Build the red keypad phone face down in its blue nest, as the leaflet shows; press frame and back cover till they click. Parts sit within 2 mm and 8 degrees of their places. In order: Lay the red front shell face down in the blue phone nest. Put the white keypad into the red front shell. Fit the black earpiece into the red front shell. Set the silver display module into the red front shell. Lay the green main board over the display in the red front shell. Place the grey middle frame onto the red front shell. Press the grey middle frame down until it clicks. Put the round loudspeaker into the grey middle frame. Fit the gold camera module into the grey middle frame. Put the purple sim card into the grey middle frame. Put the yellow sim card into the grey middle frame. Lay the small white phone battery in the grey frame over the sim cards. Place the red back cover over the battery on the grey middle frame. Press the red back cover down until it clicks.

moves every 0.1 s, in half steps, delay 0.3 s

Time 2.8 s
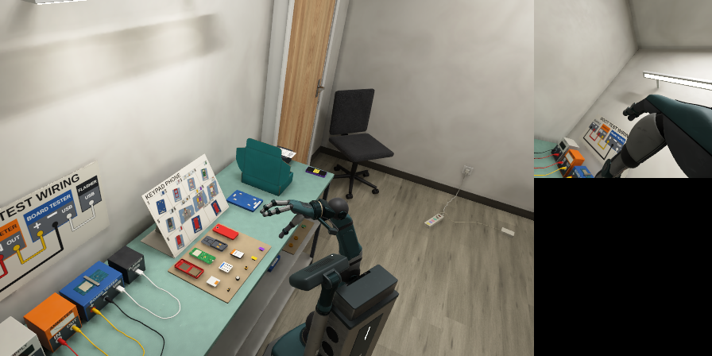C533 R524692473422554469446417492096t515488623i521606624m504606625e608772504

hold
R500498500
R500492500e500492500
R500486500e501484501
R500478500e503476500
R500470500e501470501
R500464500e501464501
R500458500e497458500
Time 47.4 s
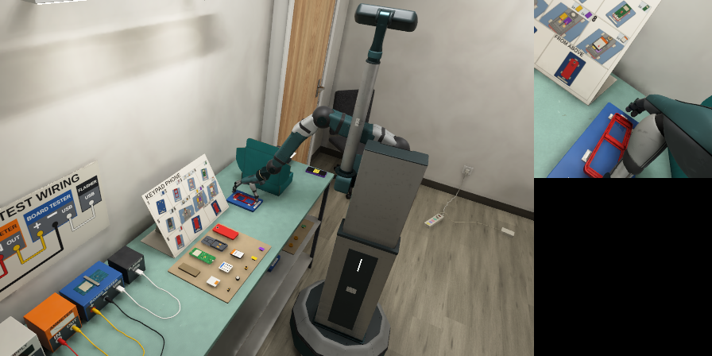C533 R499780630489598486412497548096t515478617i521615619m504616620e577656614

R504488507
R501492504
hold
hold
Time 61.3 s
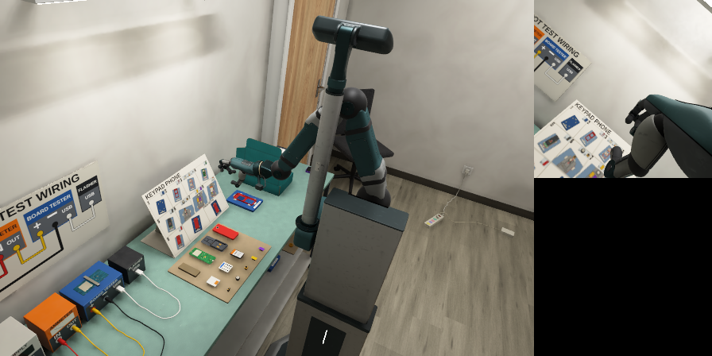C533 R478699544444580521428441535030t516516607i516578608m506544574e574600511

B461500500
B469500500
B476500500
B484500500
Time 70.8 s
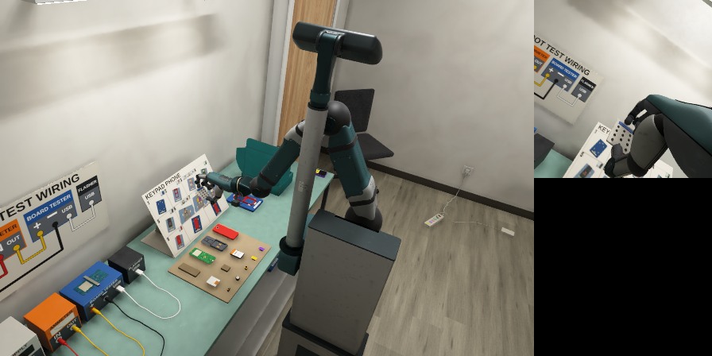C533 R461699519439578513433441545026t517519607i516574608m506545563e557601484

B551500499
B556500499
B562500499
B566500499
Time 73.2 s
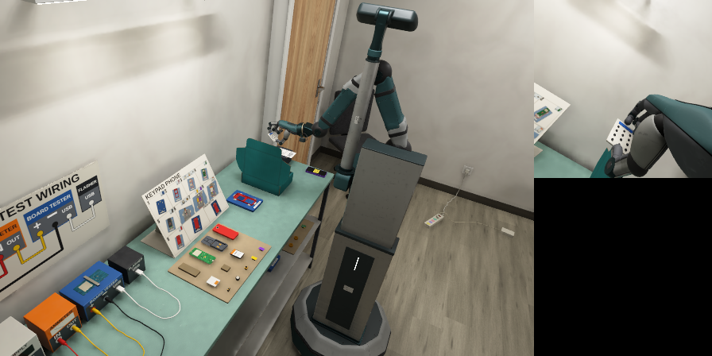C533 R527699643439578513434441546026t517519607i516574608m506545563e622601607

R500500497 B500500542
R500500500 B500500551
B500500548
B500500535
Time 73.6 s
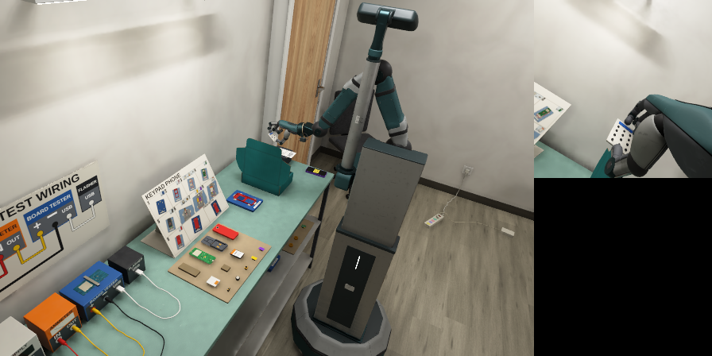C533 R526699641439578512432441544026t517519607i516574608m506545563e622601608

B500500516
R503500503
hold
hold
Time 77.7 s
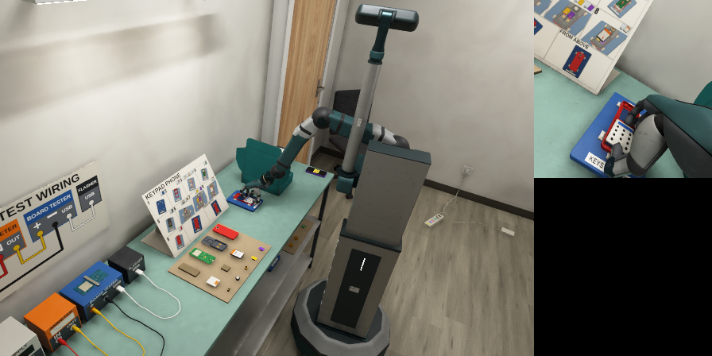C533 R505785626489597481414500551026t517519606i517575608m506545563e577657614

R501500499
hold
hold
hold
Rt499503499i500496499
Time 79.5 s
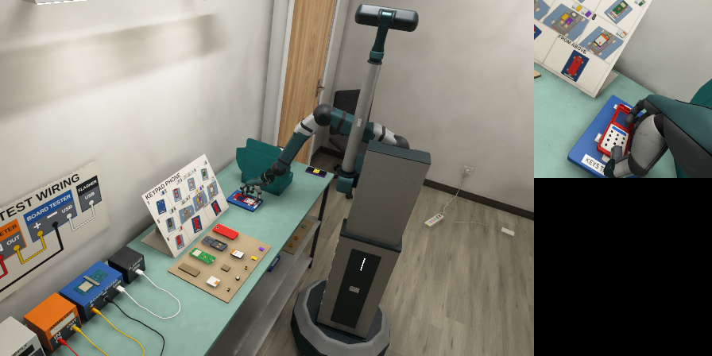C533 R505781627488597481414500552029t517517607i516578608m506544567e578653614

R503494503
hold
hold
hold
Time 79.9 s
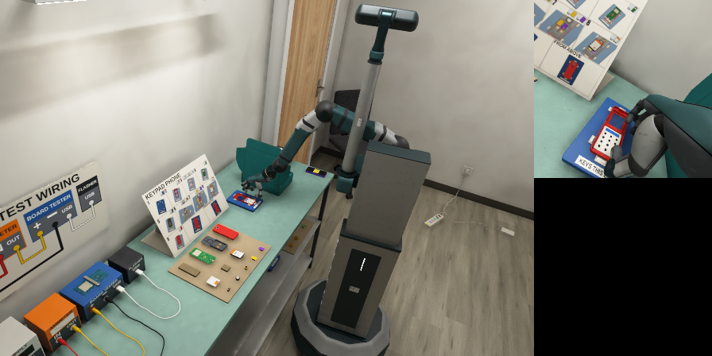C533 R506777628488597481415500553029t517517607i516578608m506544573e579649615

R510488496501498504500t501512500i501488500
R521472490504496510500
R538452479508494517500t501511500i501488500
R553438471511492523500
R563426467515490527500t500503500i500495500
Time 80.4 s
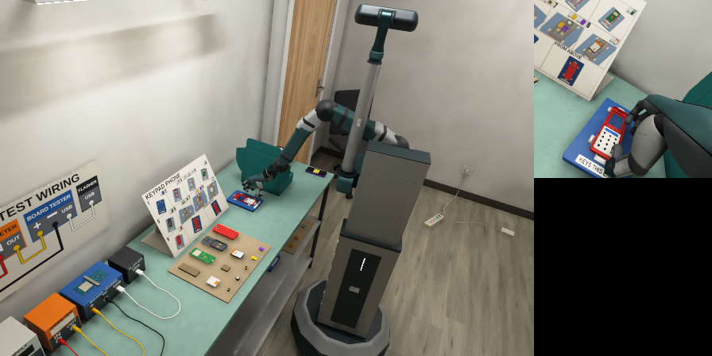C533 R508776628486597482415498552021t517522607i517572608m506543574e580648615

R568418464515490530500t500504500i501496500
R571416461515490530500t499495499i500497499
R571416461517488531500t500499498i501494498m500500498
R570418460517490531500t500502500i500499500m500500501
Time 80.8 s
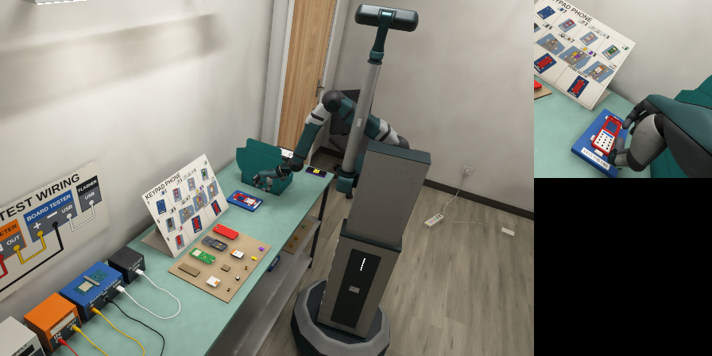C533 R518762622471595489414478546008t518530607i518563608m506543574e584636612

R565424464514490528500t501503501m500500501
R554436470512492524500t500503501
R540452475510494519500t500500499i500499499
R526470483506496511500t500503498i500496498m500500498
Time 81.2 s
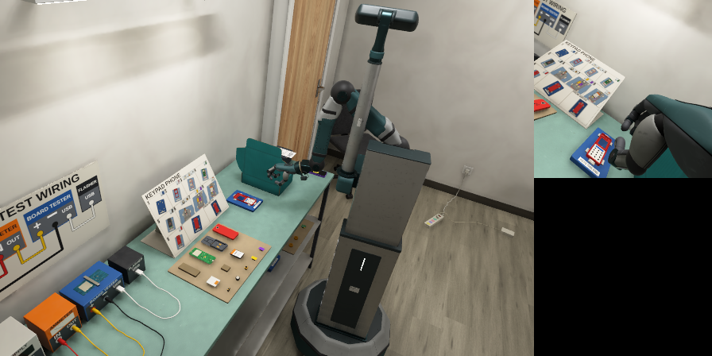C533 R532744615451587497418455536006t517531606i518560607m506543573e591625609

R513484490504498507500t500500499i500499500m500501500
R506494494t500503499i500498499m500500499
Rt500500501i500502501m500500501
Rm500500501
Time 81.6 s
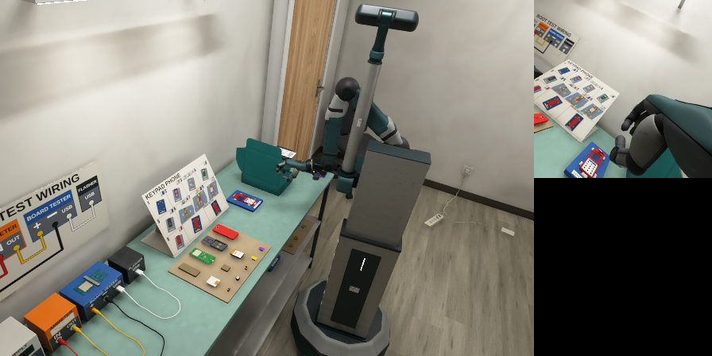C533 R539735611441581500423444530003t518533605i518559606m506543573e594620606

R500500500
hold
B500500489
B500500471
R503500503 B500500454
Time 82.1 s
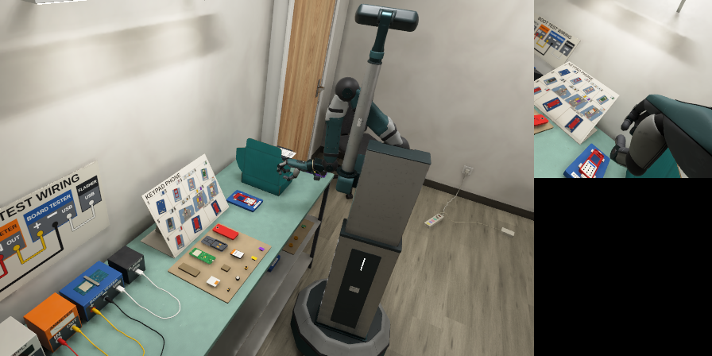C533 R540734611440580500423443529003t518533606i518560607m506543574e594620606

B500500448
R501500501 B500500453
B500500469
B499500488
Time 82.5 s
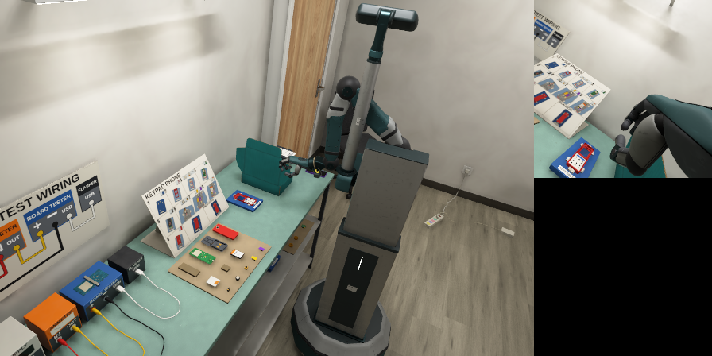C533 R543734621441580506426443536004t518533606i518560607m506543574e596620610

R499500499 B495500499
B489500502
B483500502
B476500502
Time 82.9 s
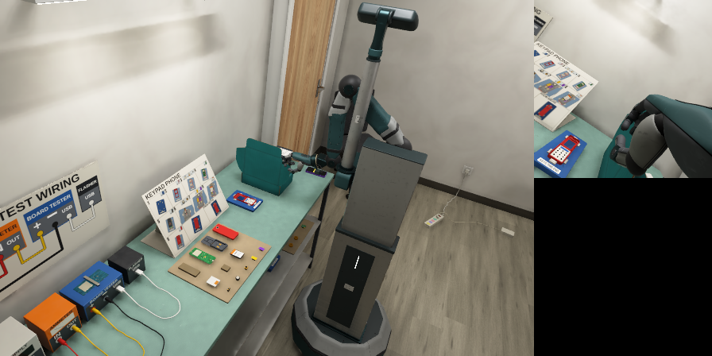C533 R547734629441580510429443542004t518533606i518560607m506543574e599620615

B469500501
B463500501
B458500501
B452500502
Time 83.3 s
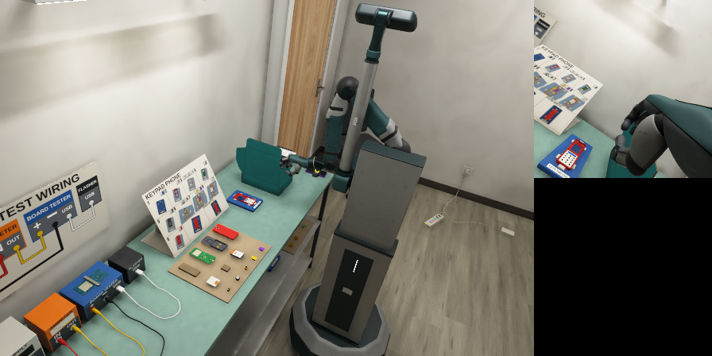C533 R542734622441580510429443541004t518533606i518560607m506543574e596621609

B447500502
B442500502
B438500502
B434500502
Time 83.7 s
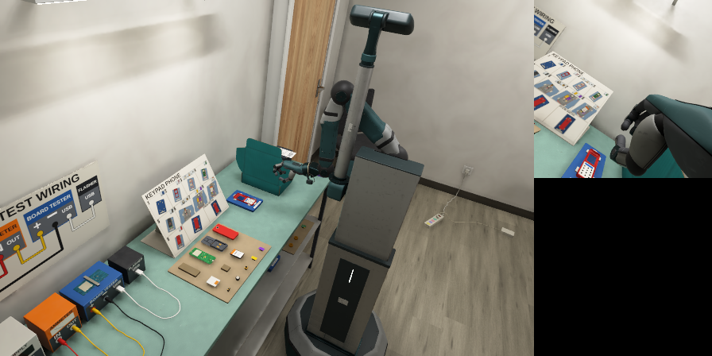C533 R534734605441580510429443541004t518533606i518560607m506543574e588621594

B432500502
B428500502
B427500503
B424500503
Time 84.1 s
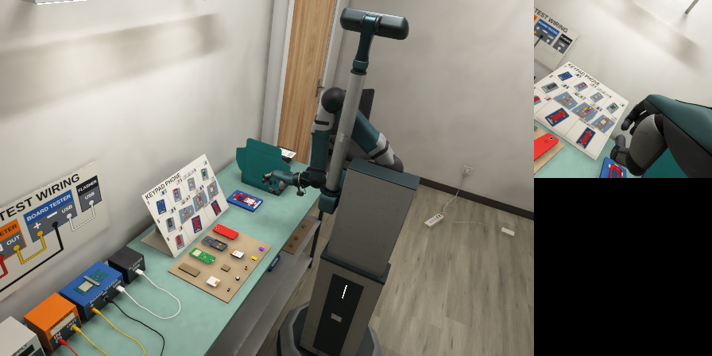C533 R521734581441580510429443541004t518533606i518560607m506543574e576621571

B424500503
B424500503
B424500503
B425500503
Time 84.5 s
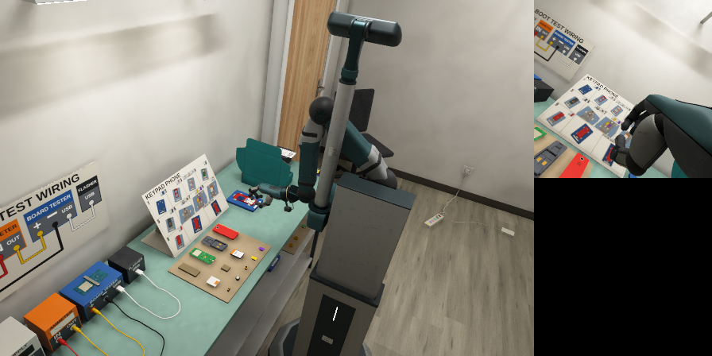C533 R506734553441580509428443540004t518533606i518560607m506543574e561620544

B426500502
B429500502
B431500502
B434500503
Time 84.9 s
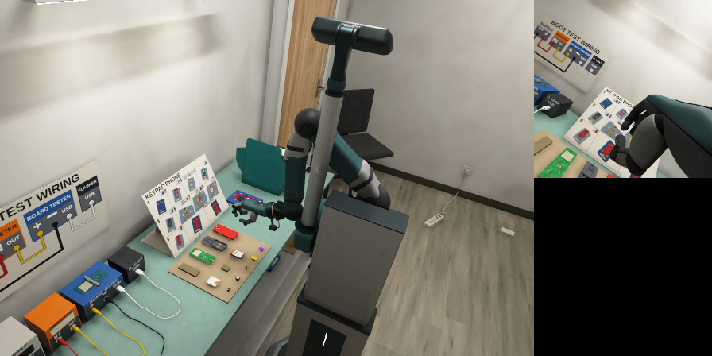C533 R491734524441580509428443540004t518533606i518560607m506543574e546620515

B438500502
B443500502
B447500502
B452500502
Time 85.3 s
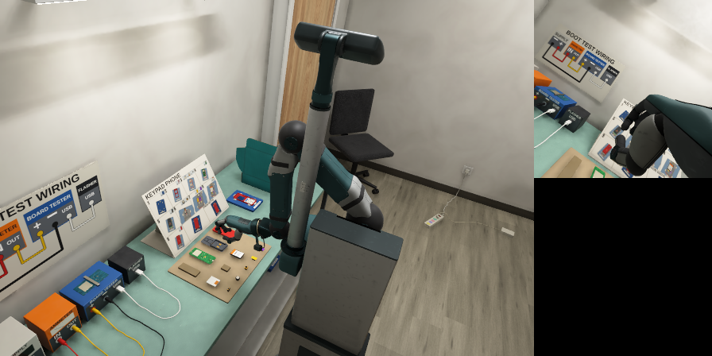C533 R478734498441580508428443539004t518533606i518560607m506543574e533620489

B457500501
B464500501
B470500501
B476500501
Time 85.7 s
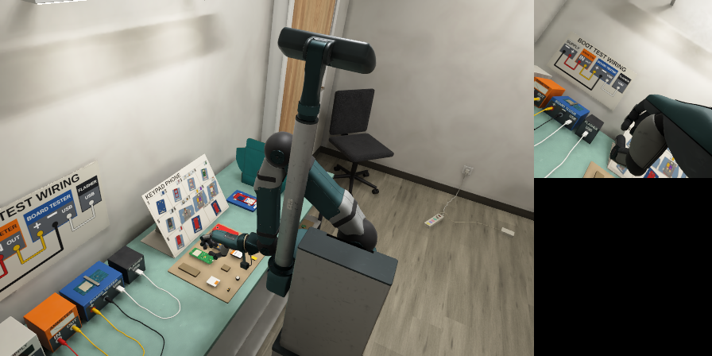C533 R468734478441580508428443539004t518533606i518560607m506543574e523620468

B482500501
B489500500
hold
R501498501
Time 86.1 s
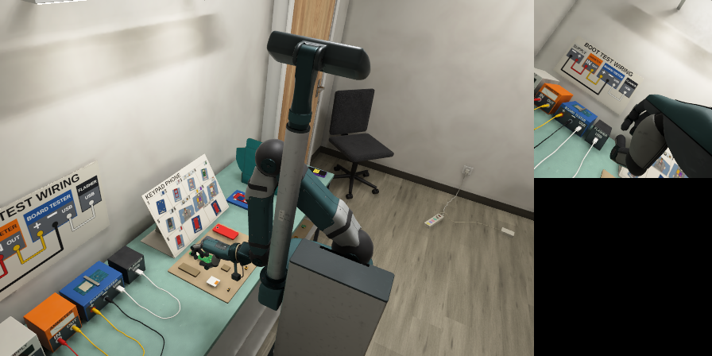C533 R463734467441580508427443539004t518533606i518560607m506543574e517620456

hold
hold
hold
R500500500500500494500
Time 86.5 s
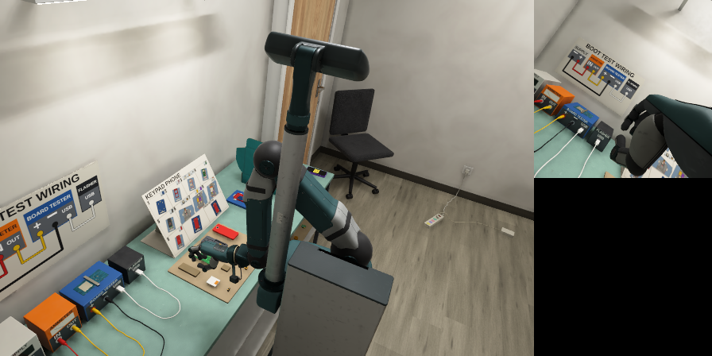C533 R462734466441580508427443539004t518533606i518560607m506543574e515620453

R500498500500498489500
R497496500500498483500
R497496500502496476500
R496496501500494469500
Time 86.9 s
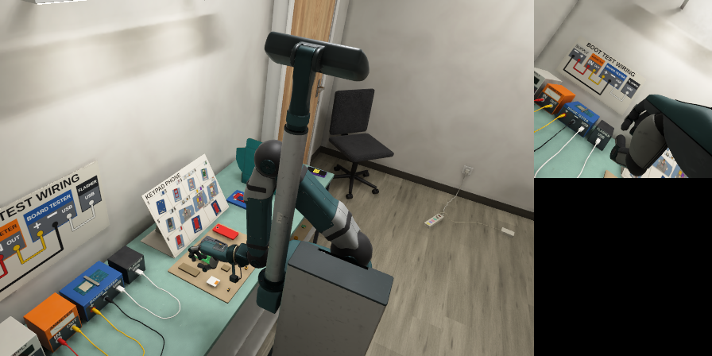C533 R462734466443582508426445539004t518533606i518560607m506543574e516620453

R496496501499494465500
R494496500499492465500
R496498499500492463500
R494498500500490463500
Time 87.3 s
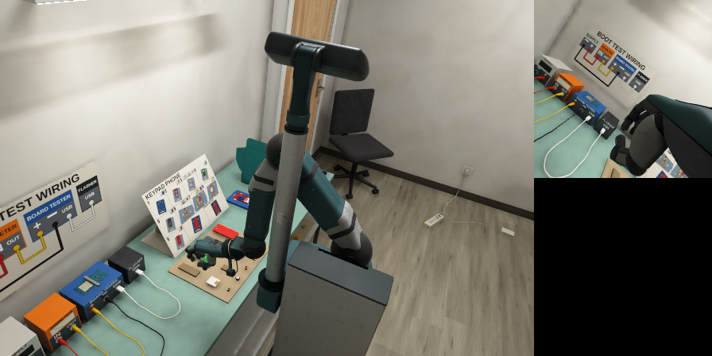C533 R462734466459591507416459536004t518533606i518560607m506543574e523613451

R499496501498492463500
R517496514498496466500
R539498532496502470500
R562500549499512482500
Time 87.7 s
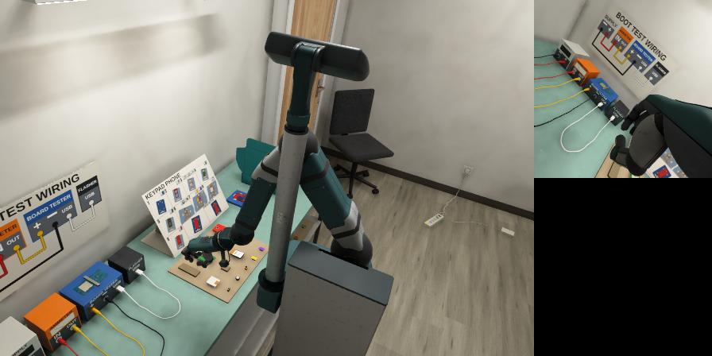C533 R462734466483598505406483530004t518533606i518560607m506543574e530606448

R578500560499518493500
R587500566500524497500
R587506566500526500500
R577528559500524500500
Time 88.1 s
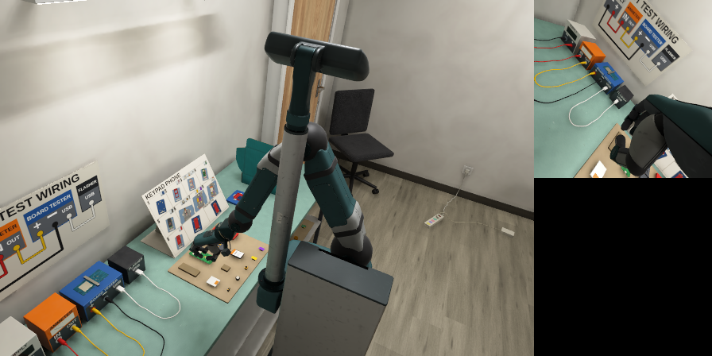C533 R471734473500600503406499534004t518533606i518560607m506543574e536603449

R563556550501520499500
R538584533501512499500
R517600517
R506606506
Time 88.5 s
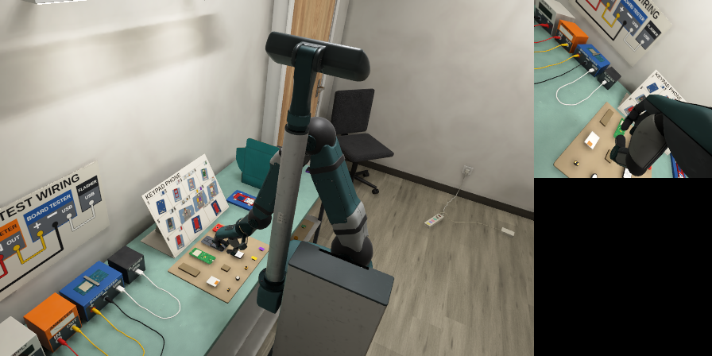C533 R488738484501600502413500550004t518533606i518560607m506543574e541602455

R503606503
R501600501
R503592500
R503570500
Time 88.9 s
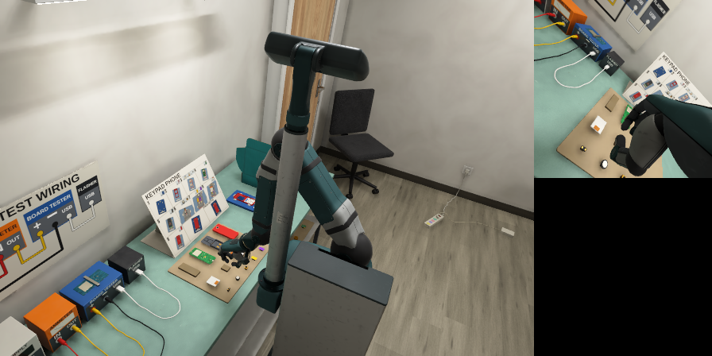C533 R491758487502600502415500553004t518533606i518560607m506543574e527616467

R501550499
R500530500
R500516500
R500506500
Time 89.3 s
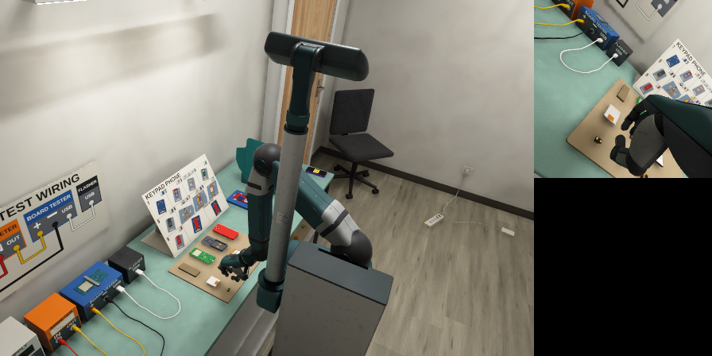C533 R491776488502600502415500553004t518533606i518560607m506543574e515634475

hold
hold
R500510492500498500500
R500522483500496500500
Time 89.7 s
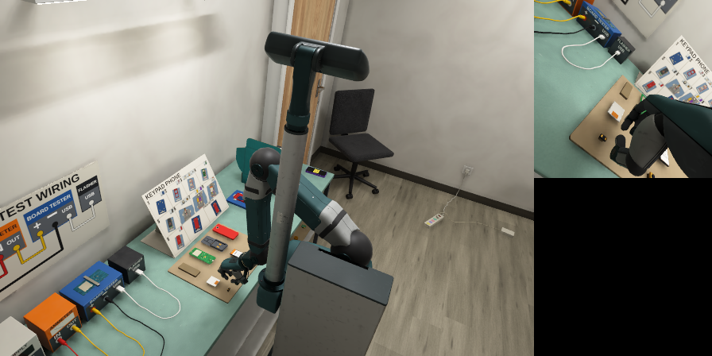C533 R491779488502600503415500553004t518533606i518560607m506543574e513638476

R499528482500496500500
R499528484500496500500
R499526490
R500522494
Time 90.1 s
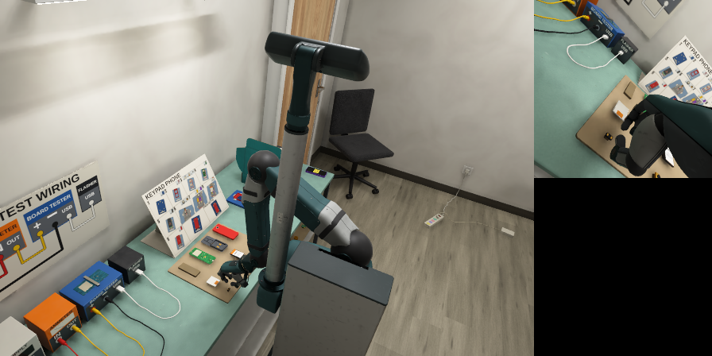C533 R491782485502600503414500551004t518533606i518560607m506543574e512640476

R500516497
R500510500
hold
hold
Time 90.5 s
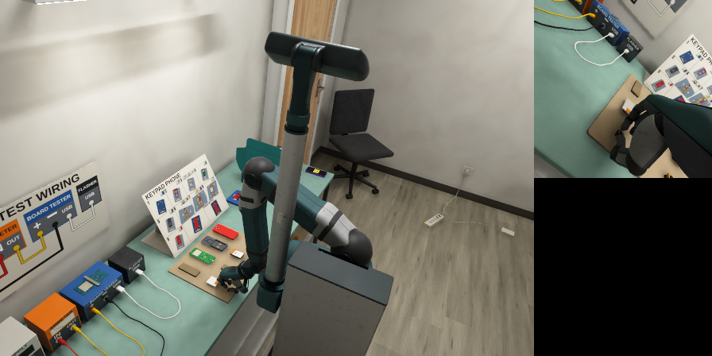C533 R491787484502600502413500550004t518533606i518560607m506543574e509646476

Rt500505500i500496500
hold
Ri500495500
Ri500495500
Rt500497500i500499500
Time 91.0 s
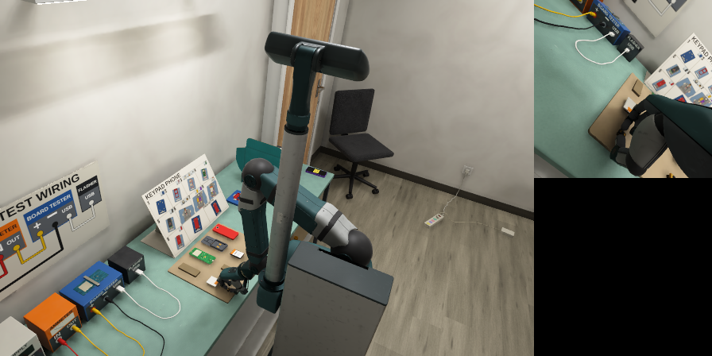C533 R491788484502600503413500550003t518534606i518560608m506543574e508648476

Rt500499498i500498498m500500498
Rt501501498m500500497
R500494500t501503498i501496498m500500497
R501488499m500500497
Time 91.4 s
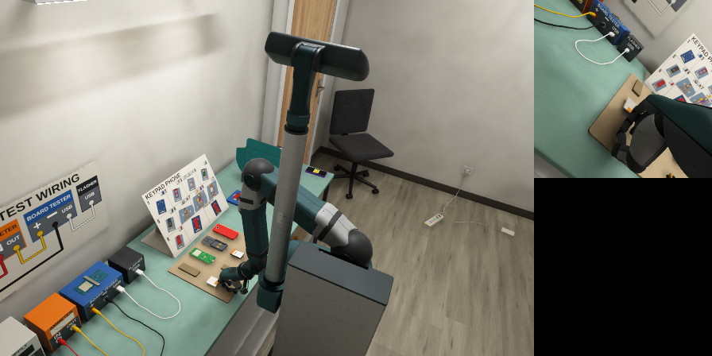C533 R491788484502600503413500550000t517537607i518556608m506543574e509647476

R501480499t500502500m500500497
R500476500t500502500m500500497
R500474500t500503499m500500497
R500476500m500500497
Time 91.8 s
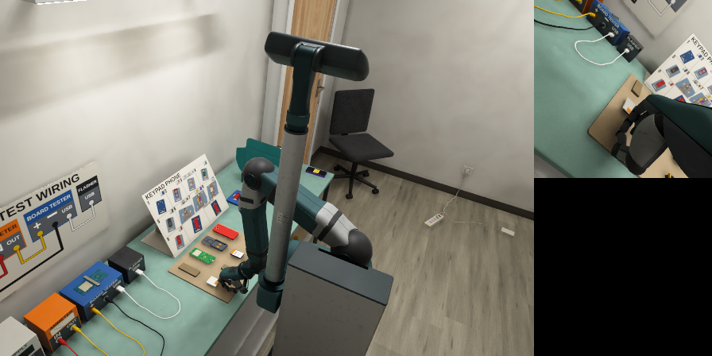C533 R491787484502600502413500550000t518537605i519554607m506543571e509646476

R500484500m500500497
R500490500i500498500
R500496500m500501498
hold
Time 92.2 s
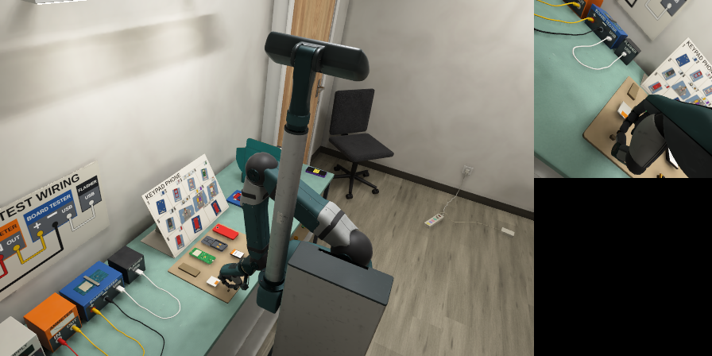C533 R491782484502600503413500550000t518537606i519554607m506544567e511641475

hold
R489496503
R476492507500498500500
R456486515
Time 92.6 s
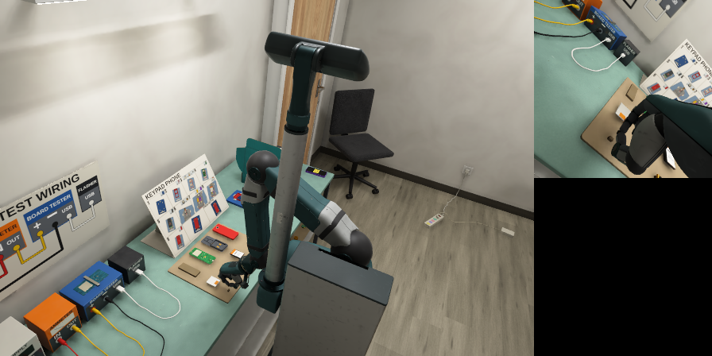C533 R491781484502600503413500550000t518537606i519553607m506544565e511640475

R439482520500498500500
R426476525500496500500
R415472527500496500500
R411470529499496501500
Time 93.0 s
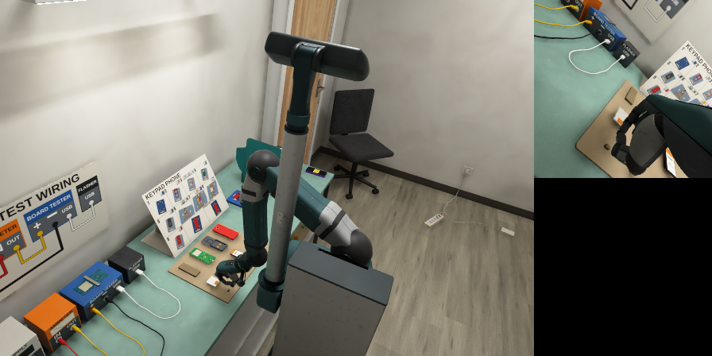C533 R486779485501600502413500549000t518537606i519553607m506545564e511638474

R411472529
R416474526
R425476523499498501500t500504498
R443482519
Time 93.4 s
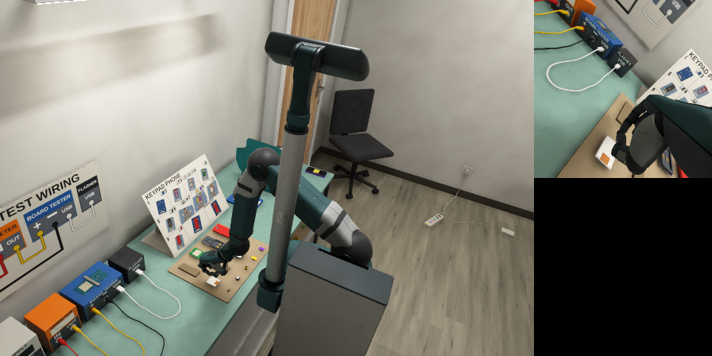C533 R469774491501600502412500547000t518537606i519553607m506545564e512635471

R460486514
R476492507
R486494503
R493498501
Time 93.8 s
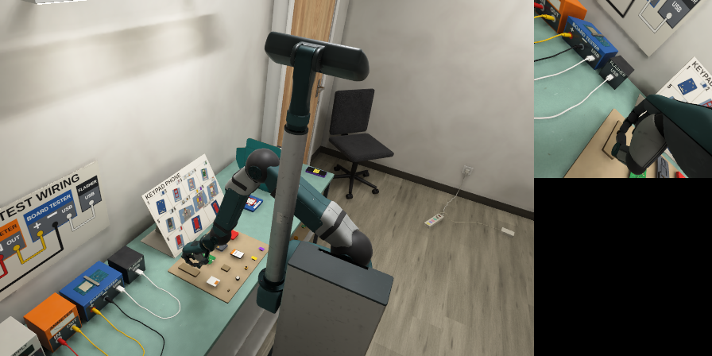C533 R453769496501600501411501546000t518537606i519554607m506545564e511635469

hold
hold
hold
R503500500 B502500501
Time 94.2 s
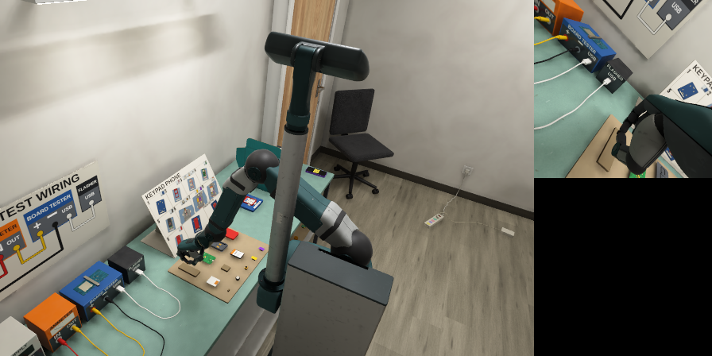C533 R450768497501600501411500546000t518537606i519554607m506545564e510636469

B507500500
B514500500
B522500499
B530500498
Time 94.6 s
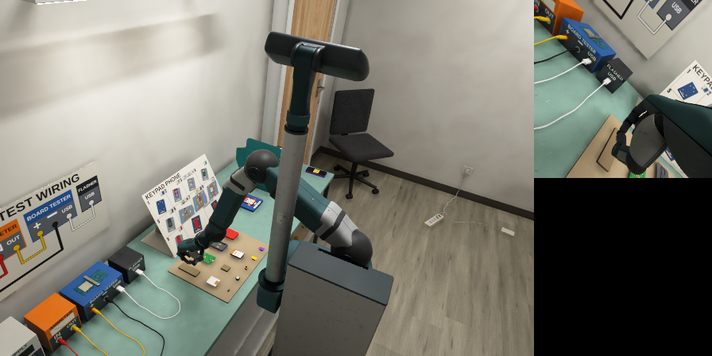C533 R450768497501600501411500545000t518537606i519554607m506545564e510636469

B538500497
B544500497
B550500497
B556500496
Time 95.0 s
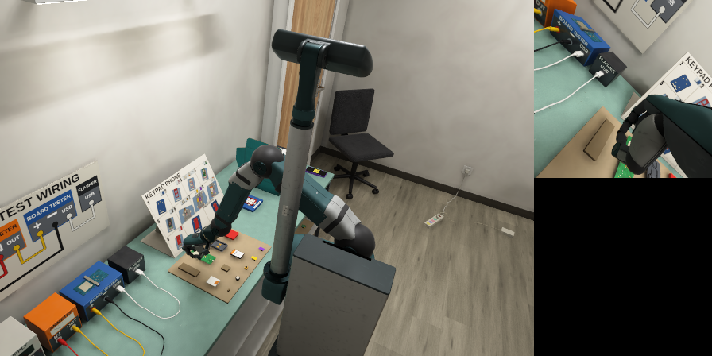C533 R455768507501600501411500546000t518537606i519554607m506545564e514636477

B561500496
B565500496
B569500496
B572500496
